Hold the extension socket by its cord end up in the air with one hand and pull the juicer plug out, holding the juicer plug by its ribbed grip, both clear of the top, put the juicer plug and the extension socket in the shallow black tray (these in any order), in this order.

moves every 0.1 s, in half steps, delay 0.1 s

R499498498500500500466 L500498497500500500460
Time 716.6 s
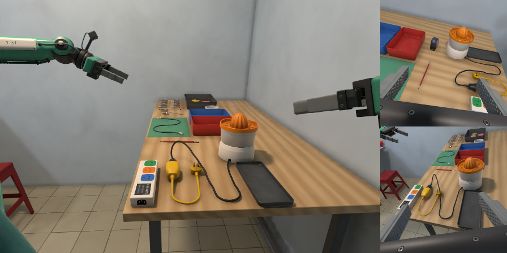C519 R558520344459535584590501543110e549571246 L443525456590543512513500401110e310501409

R488506507497502500500 L503502495504504502460
R473520520493504498500 L512508490508512506460
R453536537489508496500 L521514485512518511474
R437546550485510494500 L529520481516524513500
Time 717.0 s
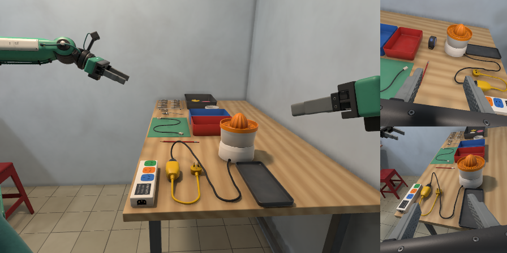C519 R553524349462539584591502541076e548572246 L446526454588546507505506400058e312502412

R430552556482512494500e492512531 L532526479520528515500
R427554559481512495500e491512542 L533526477521528516500
R425554560481512495500e490510547 L535526476521528516500
R425554560482512494500e490508553 L533526475520530517500
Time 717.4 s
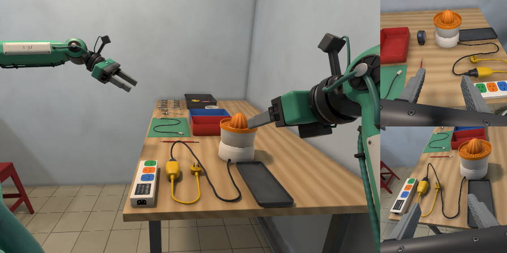C519 R537536362471552580595503532076e546575254 L453532450583555498484520403058e319508419

R427556559482512494500e488510560 L532524476520530517500
R425556557481512495500e484510565 L533524477521530516500
R425554557481512495500e480506572 L533524477521528516500
R425554557482512494500e475506576 L533526477521528516500
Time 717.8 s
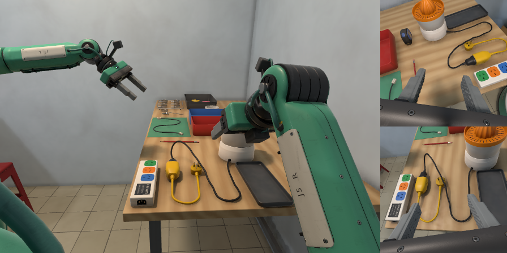C519 R522548375480564574597504523076e543577267 L460538446574566490461530413058e329514427

R425554557481512493500e472506578 L530526477520530517500
R425554557479512494500e467504582 L532526479520530517500
R427554559481512495500 L532524479521530516500
R427556556483510496500 L533526477521528516500
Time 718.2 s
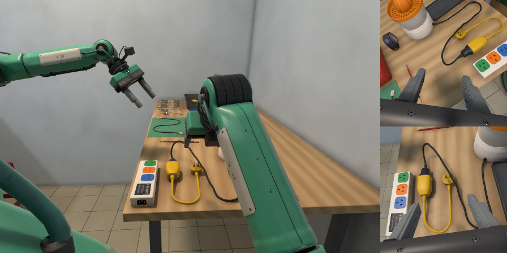C519 R506560388489575565599502514076e536578284 L467544442563576485439536429058e342520434

R430558554485510494500 L532524479519528516500
R433560551486508496500 L530522480519528516500
R442552543489506496500 L526520484517524514500
R455542533493506498500 L520516486515518511500
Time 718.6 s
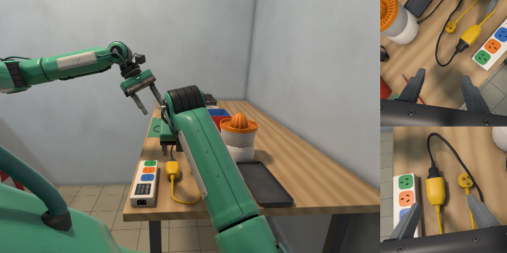C519 R493573400495582558600500508076e527578297 L473550438551585485423537448058e354523439

R471526519496504498500 L512508490509512505500
R487510506 L505502493504506502500
hold
hold
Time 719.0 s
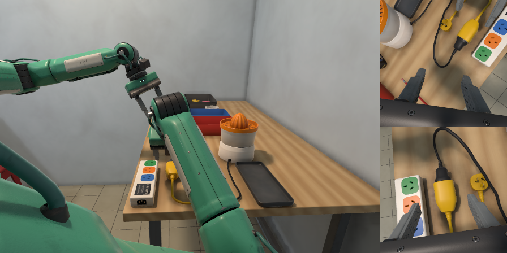C519 R489576403497583556600500506076e525579300 L475551438548587486419537454058e357524440

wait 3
R500496494e494504502 L499496496
hold
L500496494
hold
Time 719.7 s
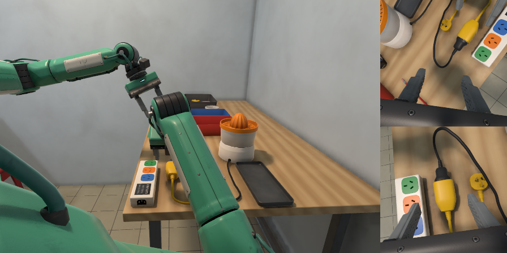C519 R489576402497583556600500506076e524580300 L474551437548587486420537454058e357524440

hold
R501522502
R500544506
R500560506498498501500
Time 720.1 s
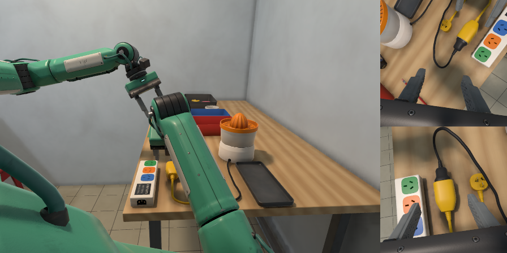C519 R489580403497583556600500506076e523581298 L475551437548587486420537454058e357524440

R501560507
R501554507
R501540504
R500520500
